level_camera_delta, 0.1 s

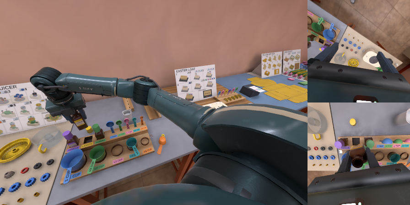R -346 345 327, -10 98 15, 86 1 52, 40. L -505 167 3, 1 100 -1, -77 0 -64, 110. Base. Head -40 38. Camera 568, 0 61 79, 100 0 0

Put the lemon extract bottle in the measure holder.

R478558502501515501490 L500500500500500500500 B500500500 E500500
